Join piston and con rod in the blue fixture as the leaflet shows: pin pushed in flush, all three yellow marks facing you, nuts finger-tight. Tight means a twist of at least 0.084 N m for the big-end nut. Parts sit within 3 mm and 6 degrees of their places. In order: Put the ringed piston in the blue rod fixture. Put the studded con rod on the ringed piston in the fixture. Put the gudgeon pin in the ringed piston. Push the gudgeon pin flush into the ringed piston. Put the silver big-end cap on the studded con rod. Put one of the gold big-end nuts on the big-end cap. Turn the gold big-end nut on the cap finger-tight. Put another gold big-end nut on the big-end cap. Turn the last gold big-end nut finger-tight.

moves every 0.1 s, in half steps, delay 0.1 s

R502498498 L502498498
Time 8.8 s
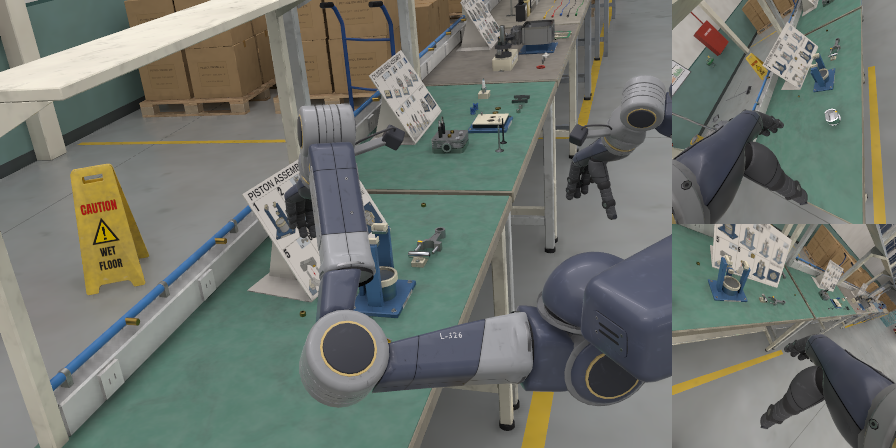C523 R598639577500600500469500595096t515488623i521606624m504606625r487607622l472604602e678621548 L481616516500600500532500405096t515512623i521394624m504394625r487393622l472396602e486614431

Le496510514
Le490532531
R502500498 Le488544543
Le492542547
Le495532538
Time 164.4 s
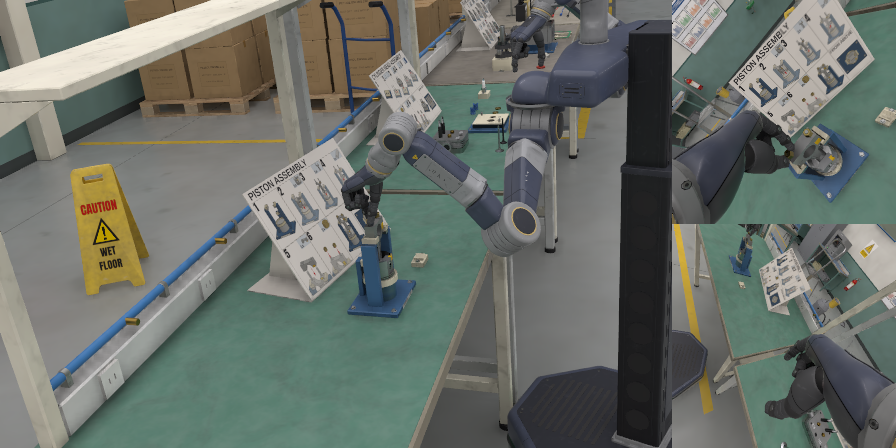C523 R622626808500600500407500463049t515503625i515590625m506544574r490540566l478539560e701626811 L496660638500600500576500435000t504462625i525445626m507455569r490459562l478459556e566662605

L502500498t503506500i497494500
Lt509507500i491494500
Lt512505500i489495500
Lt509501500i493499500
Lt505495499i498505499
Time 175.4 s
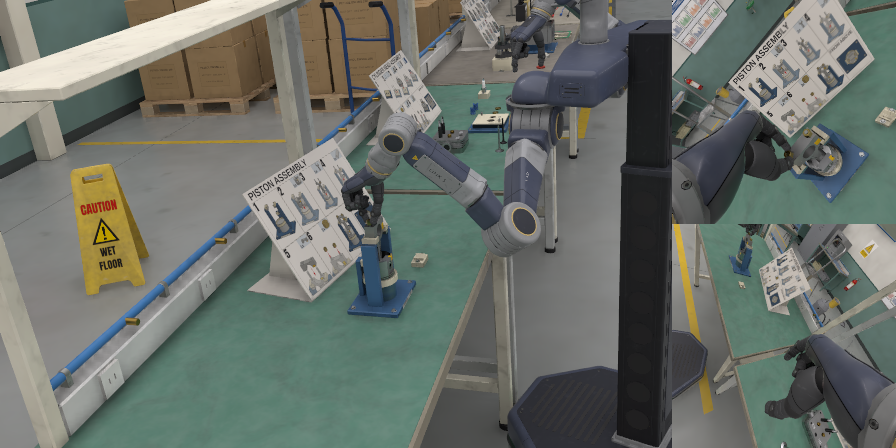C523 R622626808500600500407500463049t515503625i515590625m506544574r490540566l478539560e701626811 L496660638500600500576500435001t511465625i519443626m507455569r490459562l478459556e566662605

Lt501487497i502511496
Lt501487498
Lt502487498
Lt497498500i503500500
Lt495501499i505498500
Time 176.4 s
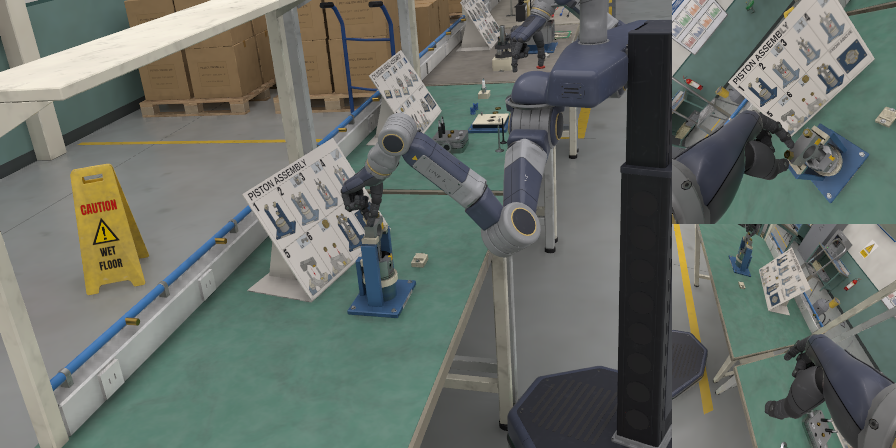C523 R622626808500600500407500463049t515503625i515590625m506544574r490540566l478539560e701626811 L496660638500600500576500435005t508467624i522439625m507455569r490459562l478459556e566662605

Lt507498500i496503500
Lt503491499i500509499
Lt501488498i501512498
Lt498489497i501511497
Lt498489497
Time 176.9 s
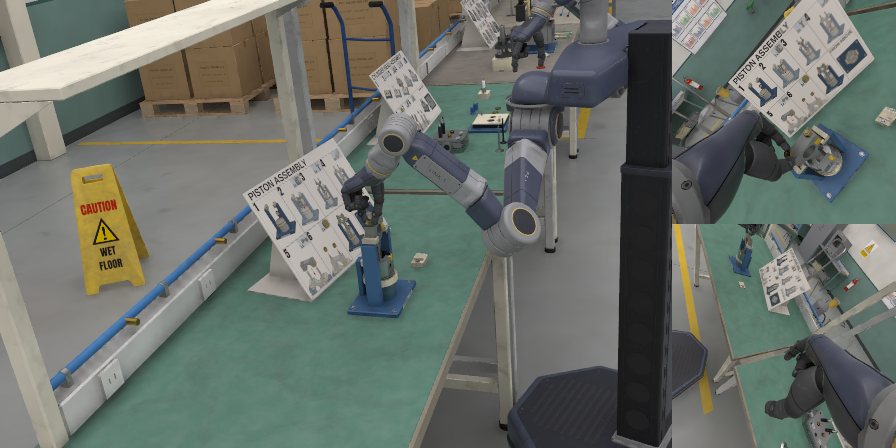C523 R622626808500600500407500463049t515503625i515590625m506544574r490540566l478539560e701626811 L496660638500600500576500435002t515465625i516441626m507455569r490459562l478459556e566662605

Lt498489497i502511496
Li503511496
Lt499488497i504511497
Lt499487497
Lt499486497i503511497
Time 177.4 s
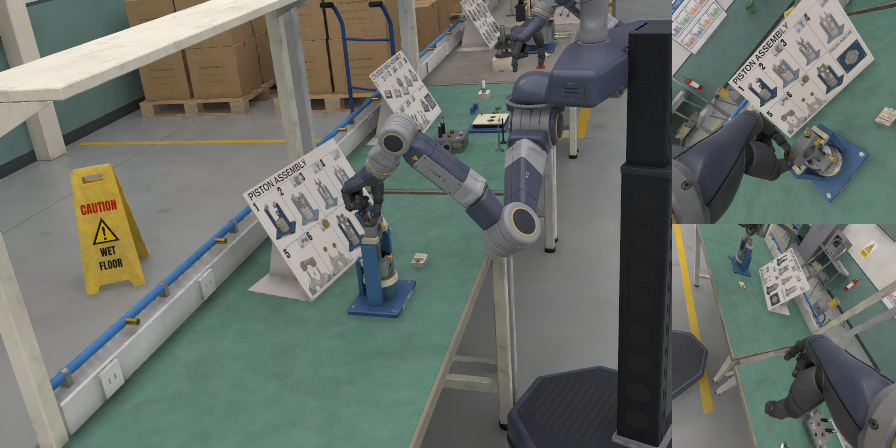C523 R622626808500600500407500463049t515503625i515590625m506544574r490540566l478539560e701626811 L496660638500600500576500435001t512465625i519443626m507455569r490459562l478459556e566662605

hold
Li501511496
Lt497497500i502501500
Lt496500500i504499500
Lt495501500i504497500
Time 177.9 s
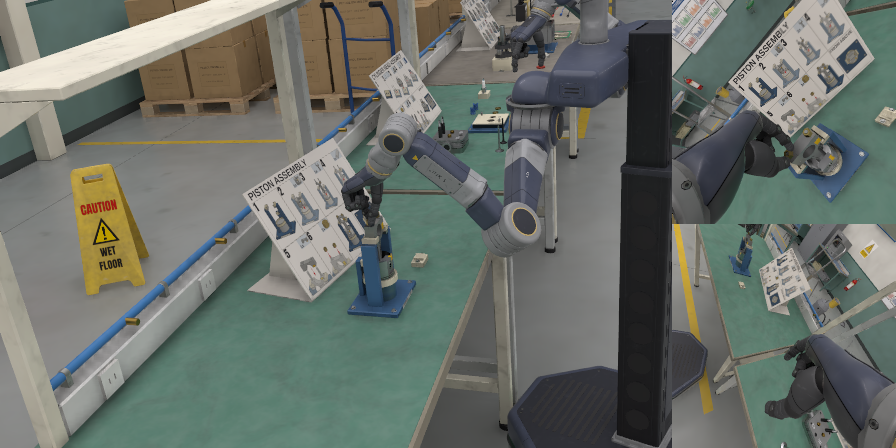C523 R622626808500600500407500463049t515503625i515590625m506544574r490540566l478539560e701626811 L496660638500600500576500435000t505462625i525445626m507455569r490459562l478459556e566662605

Lt499503500i501496500
Lt505505500i496494500
Lt510506500i491494500
Lt512505500i490496500
Lt508500499i493500499
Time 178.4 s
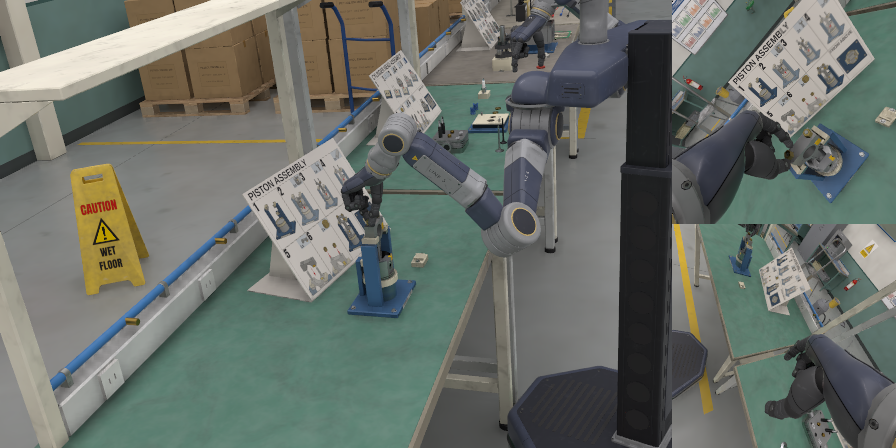C523 R622626808500600500407500463049t515503625i515590625m506544574r490540566l478539560e701626811 L496660638500600500576500435007t512469625i518437626m507455569r490459562l478459556e566662605

Lt504494499i498506499
Lt501488498i501511498
Lt501488498i502512498
Lt498489497
Li502511497
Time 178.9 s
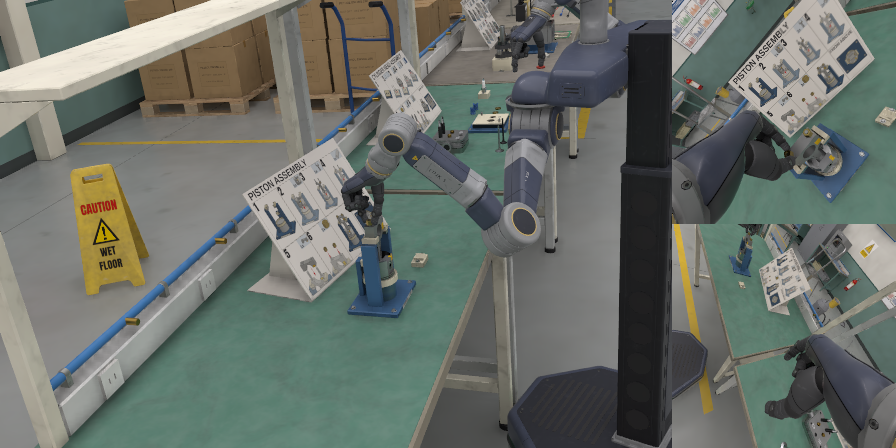C523 R622626808500600500407500463049t515503625i515590625m506544574r490540566l478539560e701626811 L496660638500600500576500435002t515465625i516441626m507455569r490459562l478459556e566662605

Lt497489496
Lt498488497i503511496
Lt499487497i503511496
Lt500487497i503511496
Lt501486497i502511497
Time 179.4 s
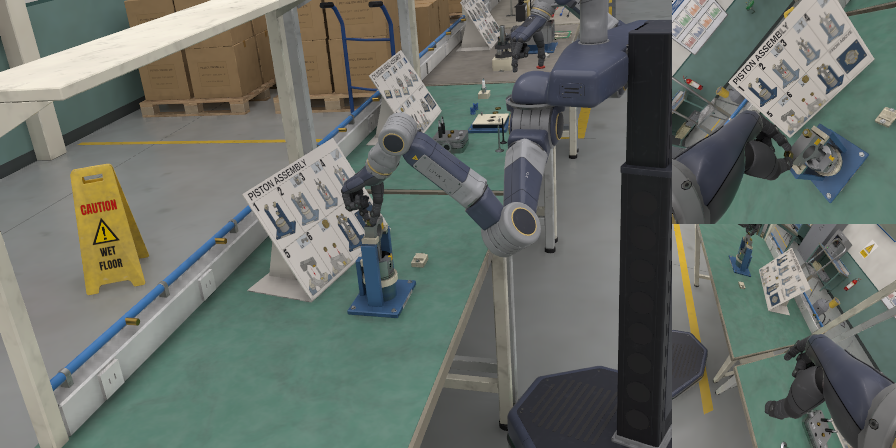C523 R622626808500600500407500463049t515503625i515590625m506544574r490540566l478539560e701626811 L496660638500600500576500435000t510464625i520443625m507455569r490459562l478459556e566662605

hold
hold
Lt496498500i503500500
Lt494500500i505498500
Lt497501500i504496500
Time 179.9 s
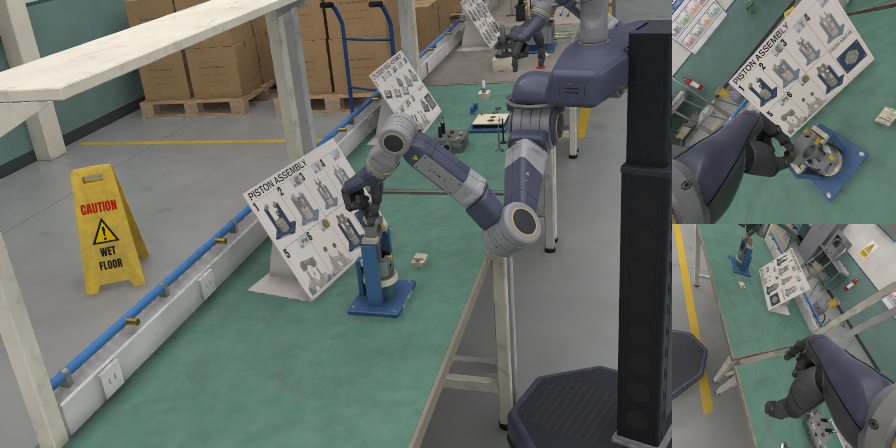C523 R622626808500600500407500463049t515503625i515590625m506544574r490540566l478539560e701626811 L496660638500600500576500435000t505462625i524445626m507455569r490459562l478459556e566662605

Lt502504500i498494500
Lt508506500i492494500
Lt511506500i489495500
Lt510503499i492498499
L502500498t506497499i497504499
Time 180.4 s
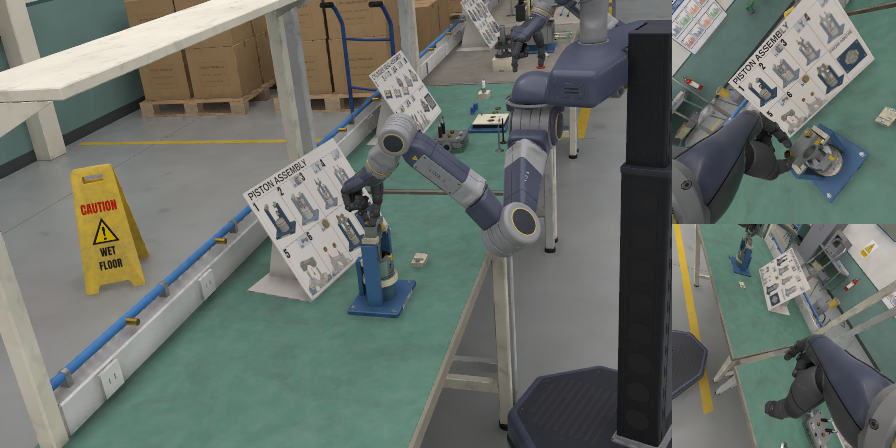C523 R622626808500600500407500463049t515503625i515590625m506544574r490540566l478539560e701626811 L496660638500600500576500435007t512468625i518437626m507455569r490459562l478459556e566662605

Lt502490498i500510498
Lt501487498i501512498
Lt498489498i501511498
Li502511497
Lt498489497
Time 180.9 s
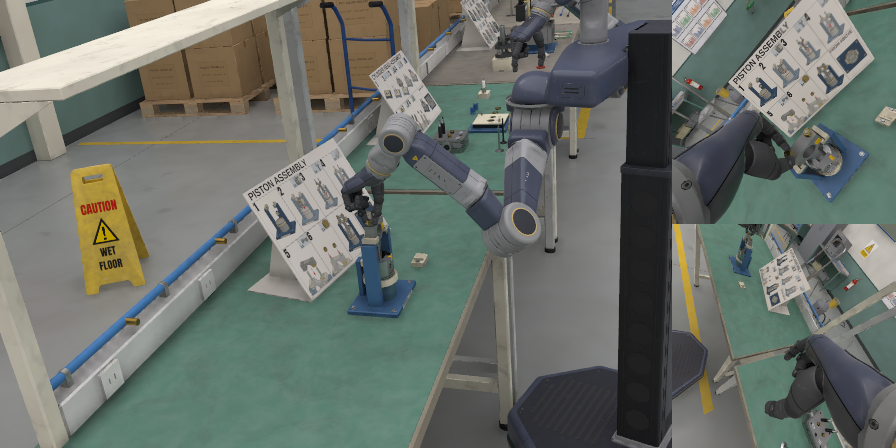C523 R622626808500600500407500463049t515503625i515590625m506544574r490540566l478539560e701626811 L496660638500600500576500435002t514465625i516441626m507455569r490459562l478459556e566662605

Li503511496
Lt499488496i504511496
Lt499487497
Lt500486497i503511497
Lt501486498
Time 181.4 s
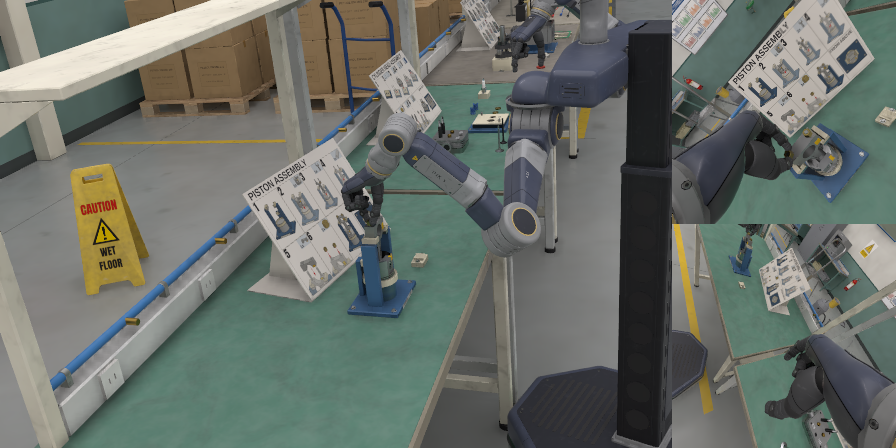C523 R622626808500600500407500463049t515503625i515590625m506544574r490540566l478539560e701626811 L496660638500600500576500435000t510464625i520443625m507455569r490459562l478459556e566662605

Li501511497
Lt497498500i502501500
Lt495501499i504498500
hold
Lt500504500i500495500
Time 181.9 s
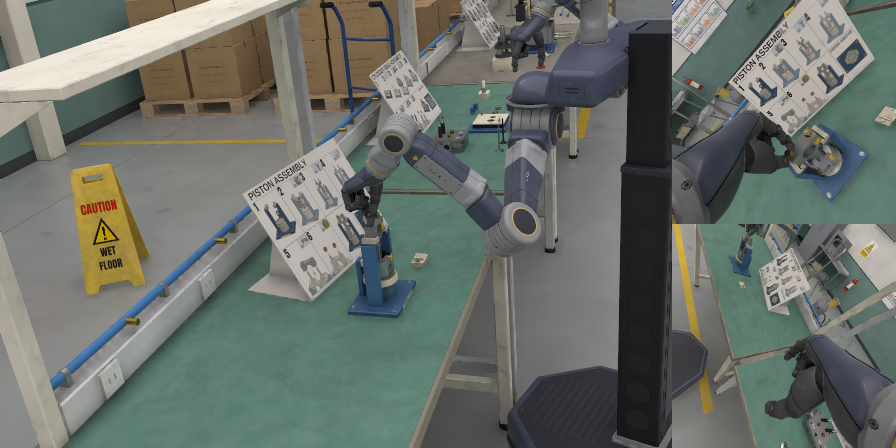C523 R622626808500600500407500463049t515503625i515590625m506544574r490540566l478539560e701626811 L496660638500600500576500435000t503462624i527444626m507455569r490459562l478459556e566662605

Lt506506500i495494500
Lt510506500i490494500
Lt511504500i490496500
Lt507499499i494501499
Lt504493498i499508498
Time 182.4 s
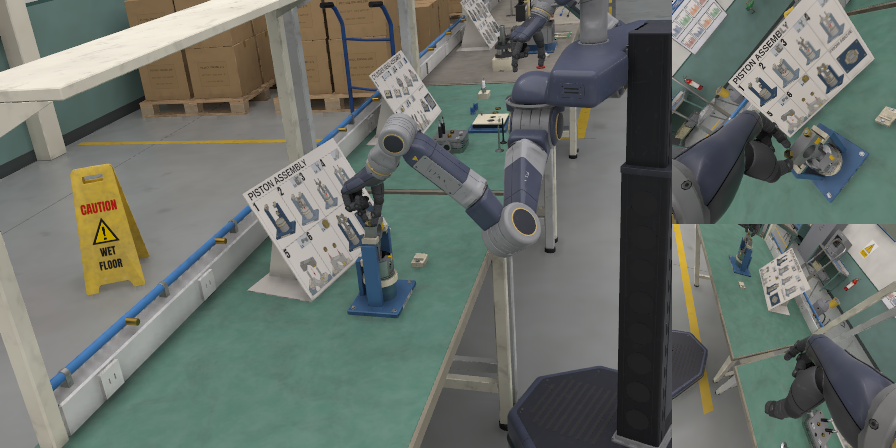C523 R622626808500600500407500463049t515503625i515590625m506544574r490540566l478539560e701626811 L496660638500600500576500435007t514469625i516437626m507455569r490459562l478459556e567662605

Lt501488498i501512498
Lt498489498i502512498
hold
Lt498489497
Lt499489497i503511496
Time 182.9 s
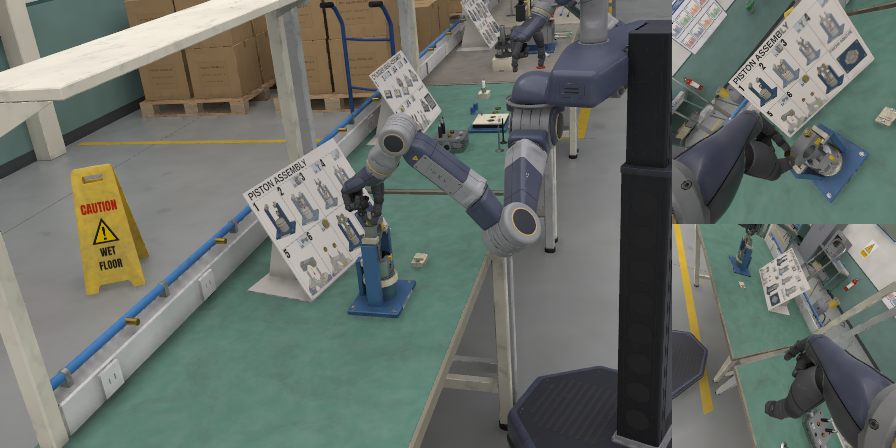C523 R622626808500600500407500463049t515503625i515590625m506544574r490540566l478539560e701626811 L496660638500600500576500435001t514465625i516442626m507455569r490459562l478459556e566662605

Lt499488497
Lt499487497i503511496
Li503511496
Lt500486498i502511497
hold
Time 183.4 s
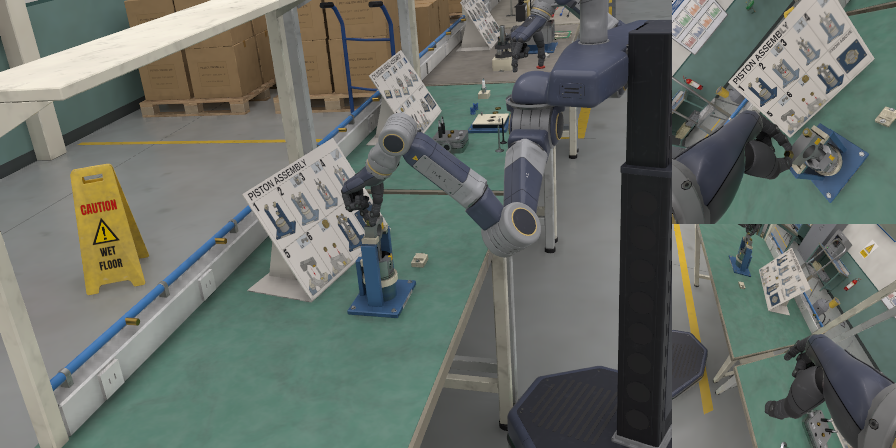C523 R622626808500600500407500463049t515503625i515590625m506544574r490540566l478539560e701626811 L496660638500600500576500435000t509463625i522444625m507455569r490459562l478459556e567662605

Lt497497500i501501500
Lt496500499i503499500
Lt496501499i505498499
Lt499502500i503497500
Lt503505500i497495500
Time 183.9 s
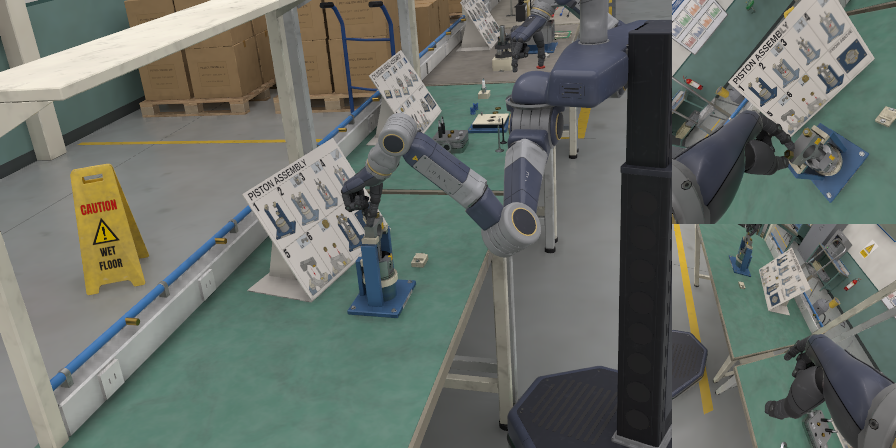C523 R622626808500600500407500463049t515503625i515590625m506544574r490540566l478539560e701626811 L495660638500600500576500435000t503463624i527443625m507455569r490459562l478459556e566662605

Lt509506500i492494500
Lt511506500i489495500
Lt509502500i493499500
Lt505495499i497505499
Lt502489498i500511498
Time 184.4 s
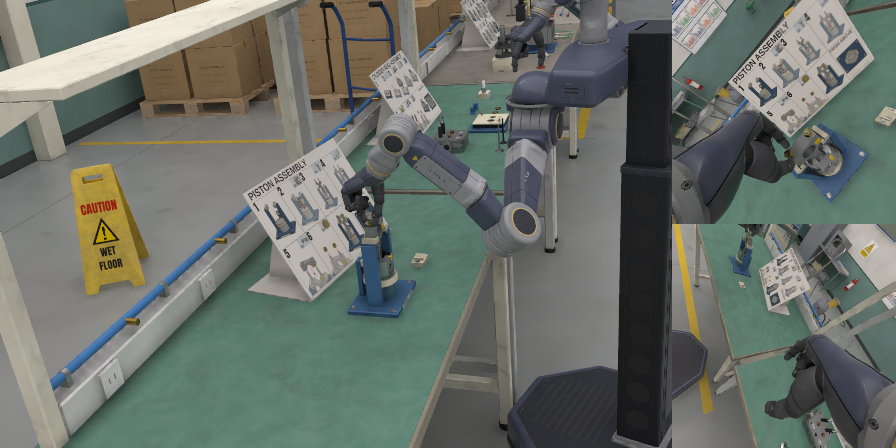C523 R622626808500600500407500463049t515503625i515590625m506544574r490540566l478539560e701626811 L496660638500600500576500435007t515468625i516437625m507455569r490459562l478459556e567662605

Lt501487497i501512497
Lt498489497i502511497
hold
Lt498489497i503511497
Lt498488497
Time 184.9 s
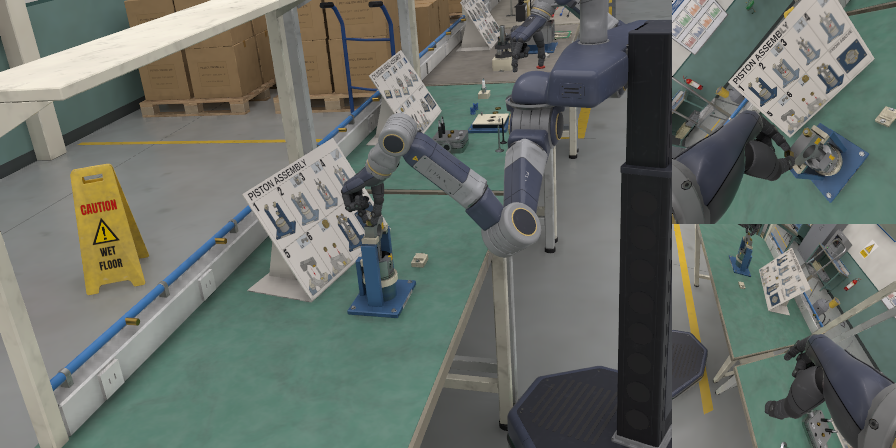C523 R622626808500600500407500463049t515503625i515590625m506544574r490540566l478539560e701626811 L496660638500600500576500435001t514465625i516442625m507455569r490459562l478459556e567662605

Li503511497
Lt499487497
Lt500487497i502511496
Lt501487498i502511497
Lt502487498i501511497
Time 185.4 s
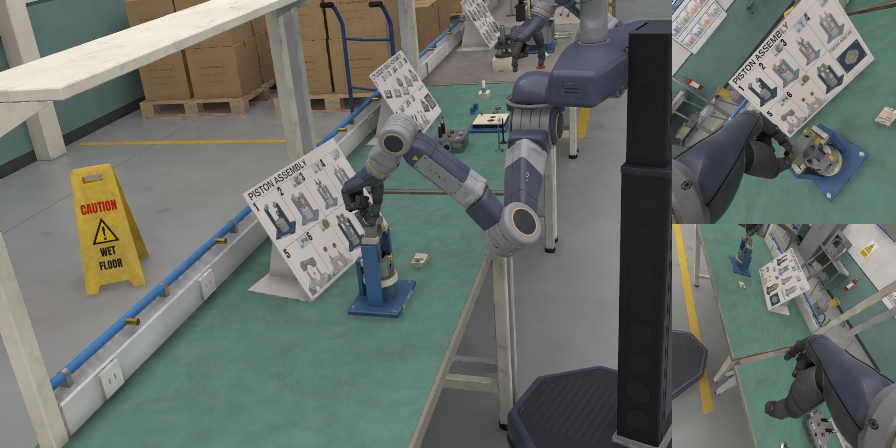C523 R622626808500600500407500463049t515503625i515590625m506544574r490540566l478539560e701626811 L496660638500600500576500435000t508463625i521444625m507455569r490459562l478459556e567662605

Lt496498500i503501500
Lt495501499i504498499
Li503497499
Lt501504500i499495500
Lt507506500i494493501
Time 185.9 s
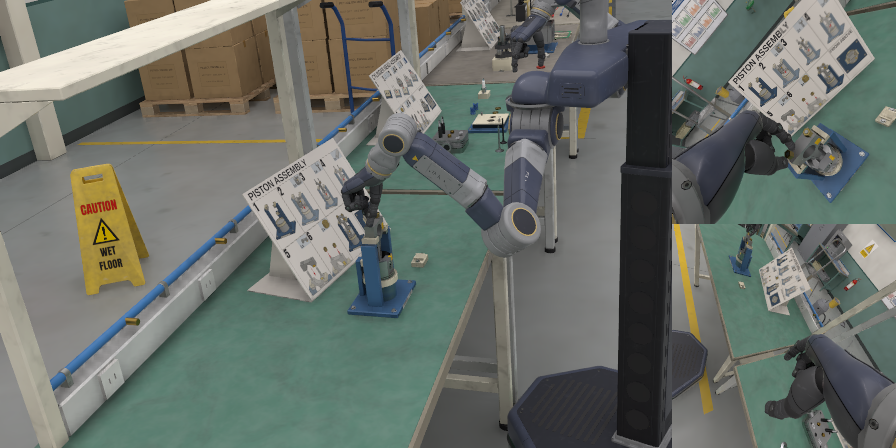C523 R622626808500600500407500463049t515503625i515590625m506544574r490540566l478539560e701626811 L495660638500600500576500435000t503462624i527443625m507455569r490459562l478459556e566662605

Lt511506500i490494500
Lt510503500i491498500
Lt506498499i495503499
Lt503492499i499509499
Lt502488498i502512498
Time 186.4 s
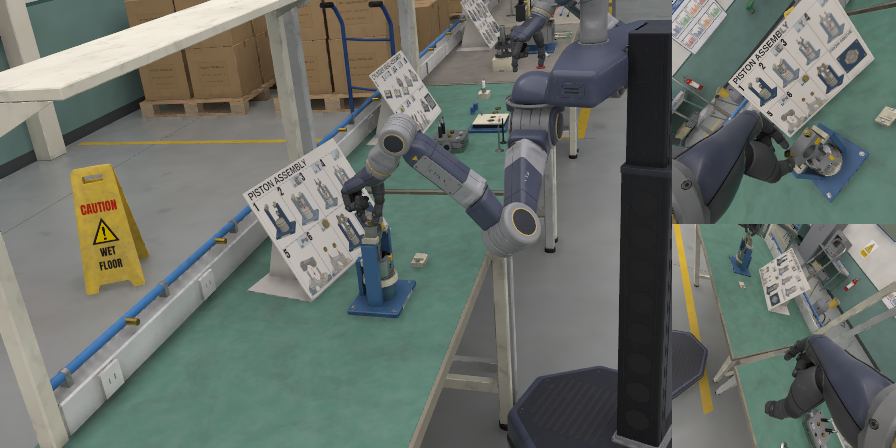C523 R622626808500600500407500463049t515503625i515590625m506544574r490540566l478539560e701626811 L496660638500600500576500435005t515467624i516439625m507455569r490459562l478459556e567662605

Lt499489498i502511498
Li502511497
Lt498489497
Li503511496
Lt499488497
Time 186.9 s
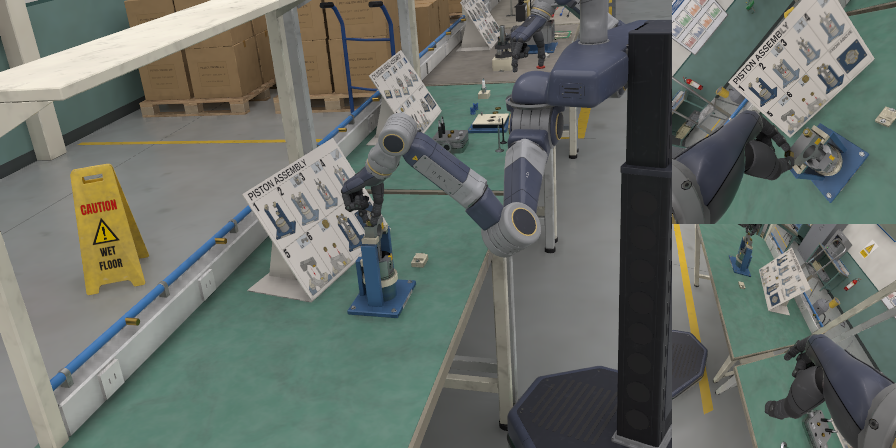C523 R622626808500600500407500463049t515503625i515590625m506544574r490540566l478539560e701626811 L496660638500600500576500435001t513465625i517442626m507455569r490459562l478459556e566662605

Lt499487497i503511496
Lt500487497i502511497
Lt501486497i502511497
hold
Lt497497500i502501500
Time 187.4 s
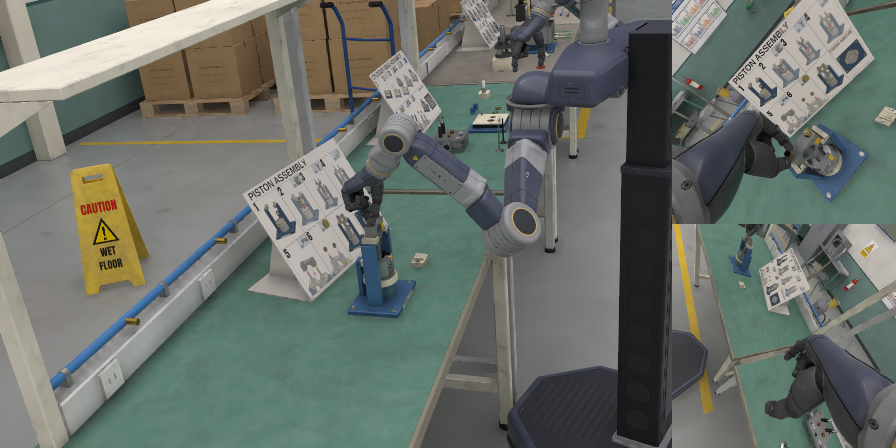C523 R622626808500600500407500463049t515503625i515590625m506544574r490540566l478539560e701626811 L496660638500600500576500435000t508462625i523445626m507455569r490459562l478459556e567662605

Lt496500500i504499500
Lt496501500i505498500
Lt499503499i502496499
Lt505505500i496494500
Lt510506500i490494500
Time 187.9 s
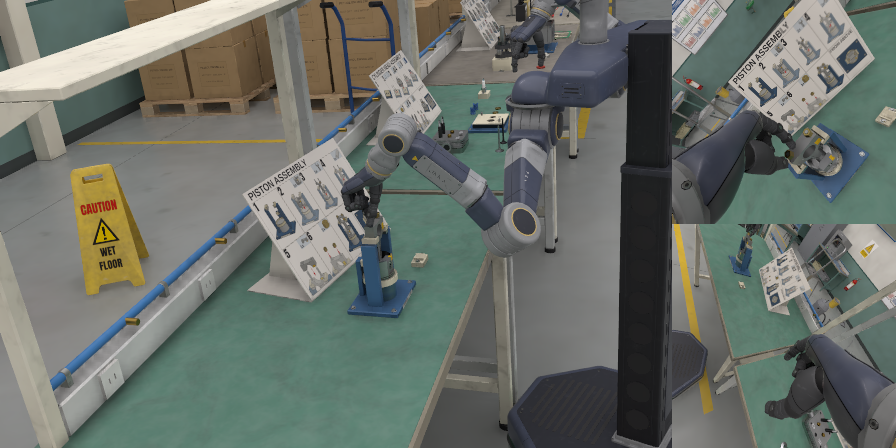C523 R622626808500600500407500463049t515503625i515590625m506544574r490540566l478539560e701626811 L495660638500600500576500435001t505464624i526441625m507455569r490459562l478459556e566662605

Lt511505500i489496500
Lt508500499i493500499
Lt504494499i498506499
Lt501489498i501511498
Lt501488498i502512498
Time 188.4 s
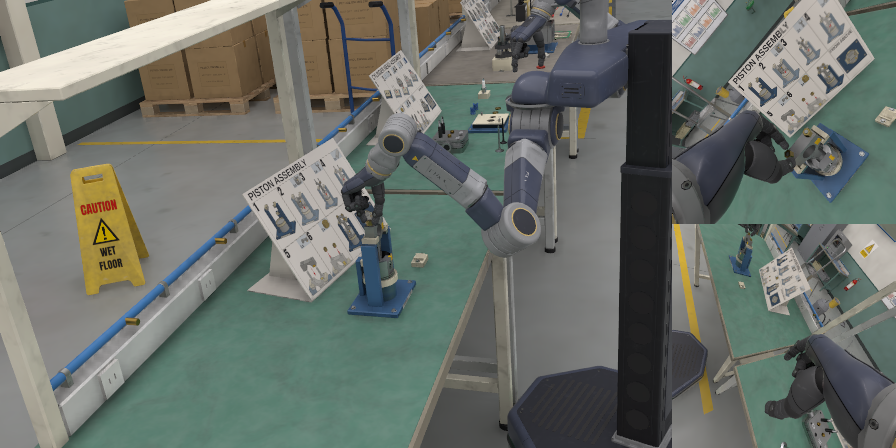C523 R622626808500600500407500463049t515503625i515590625m506544574r490540566l478539560e701626811 L496660638500600500576500435003t516466624i516440625m507455569r490459562l478459556e567662605

Lt498489497i502511497
hold
Lt497489497i502511497
Lt498488497i503511497
Li504511496
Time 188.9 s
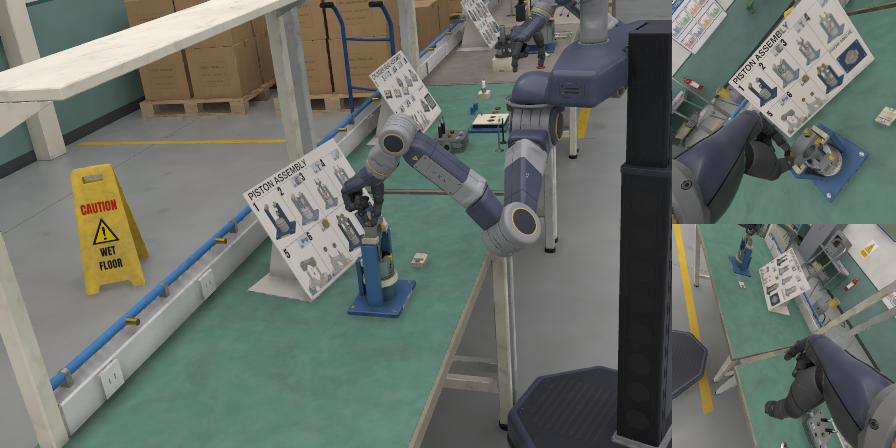C523 R622626808500600500407500463049t515503625i515590625m506544574r490540566l478539560e701626811 L496660638500600500576500435001t513465625i517442626m507455569r490459562l478459556e566662605

Lt499487497i503511496
Lt500487497i502511496
Lt502487498i501511497
hold
Lt497499500i503500500
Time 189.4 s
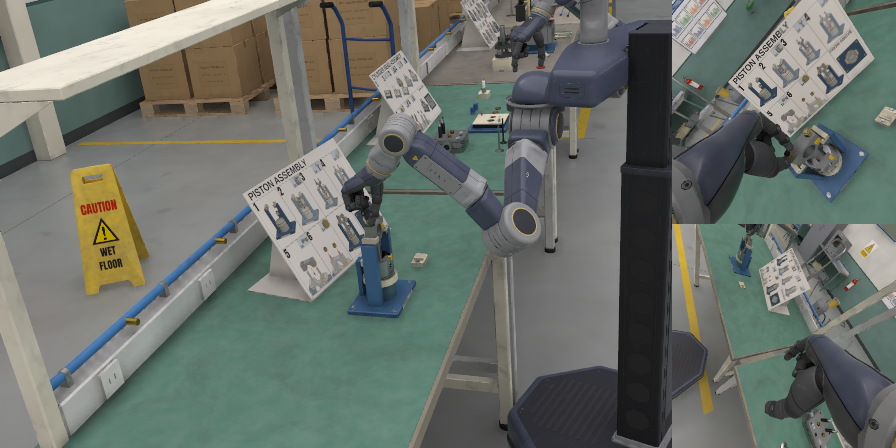C523 R622626808500600500407500463049t515503625i515590625m506544574r490540566l478539560e701626811 L496660638500600500576500435000t507462625i524446626m507455569r490459562l478459556e567662605

Lt495501500i504497500
Lt497502500i503496500
Lt502504499i498494500
Lt508506499i492494500
Lt511506500i489495500
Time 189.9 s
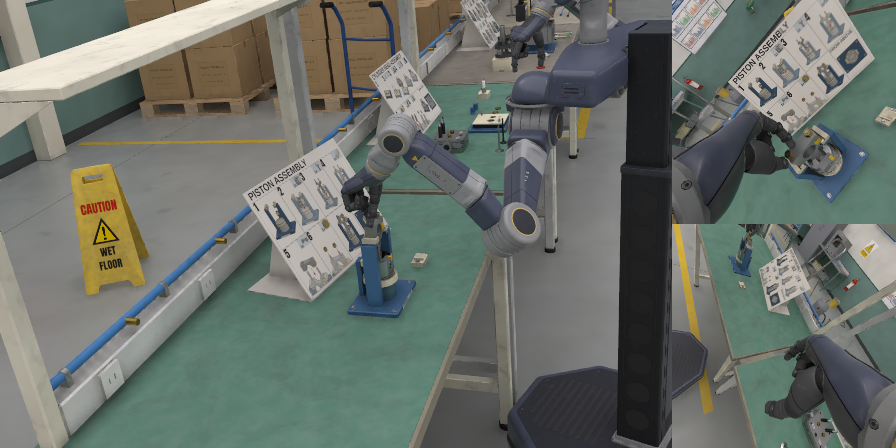C523 R622626808500600500407500463049t515503625i515590625m506544574r490540566l478539560e701626811 L496660638500600500576500435003t507465624i523439625m507455569r490459562l478459556e566662605

Lt510503500i492498500
L502500500t505497499i496504499
Lt502490498i500510498
Lt501487497i502513497
Lt499489498
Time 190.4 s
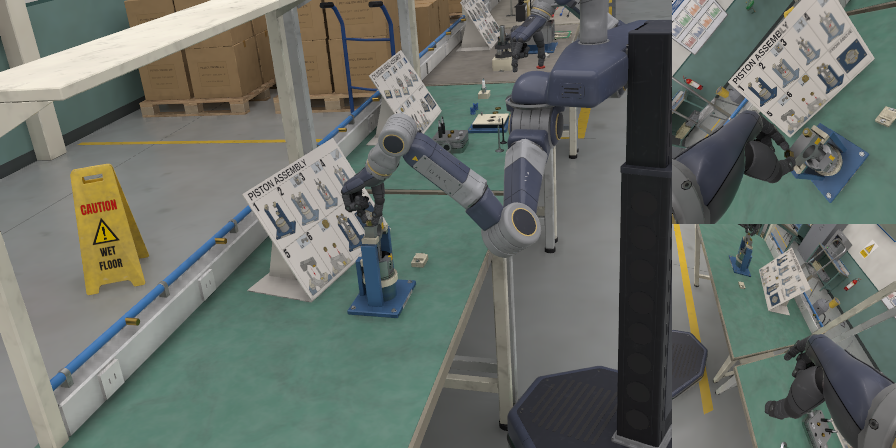C523 R622626808500600500407500463049t515503625i515590625m506544574r490540566l478539560e701626811 L496660638500600500576500435002t516466624i516441625m507455569r490459562l478459556e567662606

Lt498489497i502510497
Lt498489497
Lt498488497i503511497
hold
Lt499487497i503511497
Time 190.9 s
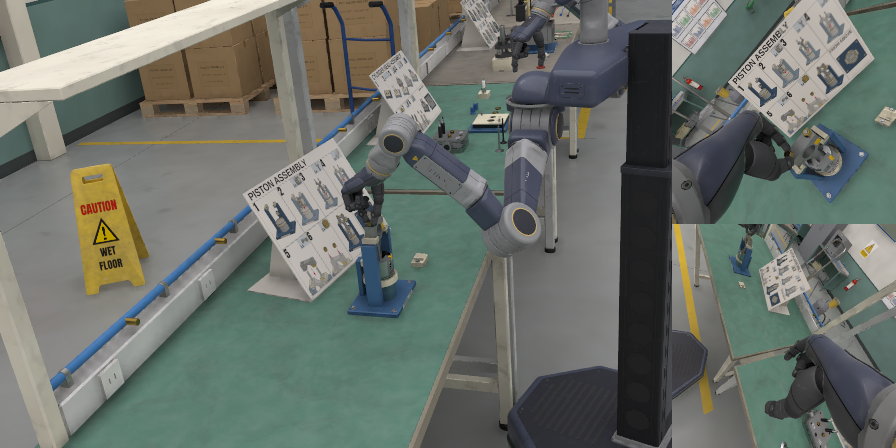C523 R622626808500600500407500463049t515503625i515590625m506544574r490540566l478539560e701626811 L496660638500600500576500435001t511465625i519443626m507455569r490459562l478459556e567662606

Lt500487497i502511496
Lt501486498i502511497
hold
Lt497497500i503501500
Lt495500499i504498500
